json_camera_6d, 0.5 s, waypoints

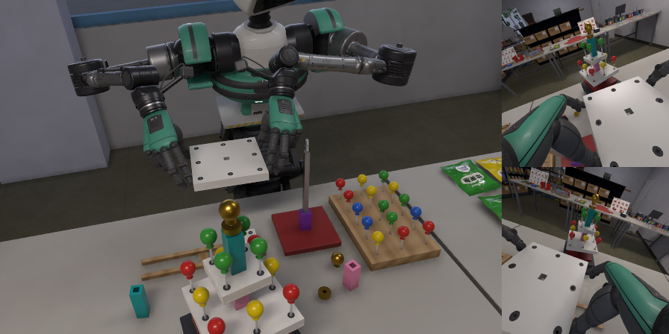R -143 0 895, 39 75 54, 10 55 -83, 96, tips 13 -9 124, 23 103 125, 6 104 125, -10 40 66, -21 39 60. L 35 -26 914, -27 84 46, -26 -52 81, 96, tips 13 9 124, 23 -103 125, 6 -103 125, -10 -40 66, -22 -39 59. Base. Camera 754, -6 -83 -56
{"right": {"position": [-0.143, 0.000, 0.895], "rotation": [0.917, -0.374, -0.138, 0.099, 0.550, -0.830], "gripper": 0.096, "thumb": [0.013, -0.009, 0.124], "index": [0.023, 0.103, 0.125], "middle": [0.006, 0.104, 0.125], "ring": [-0.010, 0.040, 0.066], "little": [-0.021, 0.039, 0.060]}, "left": {"position": [0.035, -0.026, 0.914], "rotation": [-0.927, -0.103, -0.361, -0.258, -0.525, 0.811], "gripper": 0.096, "thumb": [0.013, 0.009, 0.124], "index": [0.023, -0.103, 0.125], "middle": [0.006, -0.103, 0.125], "ring": [-0.010, -0.040, 0.066], "little": [-0.022, -0.039, 0.059]}, "base": [0.000, 0.000, 0.000]}

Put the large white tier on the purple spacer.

{"right": {"position": [-0.070, -0.067, 0.891], "rotation": [0.913, -0.380, -0.147, 0.095, 0.549, -0.830], "gripper": 0.096, "thumb": [0.026, -0.012, 0.123], "index": [0.031, 0.112, 0.121], "middle": [0.006, 0.104, 0.125], "ring": [-0.010, 0.041, 0.066], "little": [-0.021, 0.039, 0.060]}, "left": {"position": [0.097, -0.091, 0.906], "rotation": [-0.931, -0.120, -0.343, -0.232, -0.530, 0.816], "gripper": 0.096, "thumb": [0.026, 0.010, 0.124], "index": [0.028, -0.104, 0.126], "middle": [0.006, -0.103, 0.125], "ring": [-0.010, -0.040, 0.066], "little": [-0.021, -0.039, 0.059]}, "base": [0.000, 0.000, 0.000]}
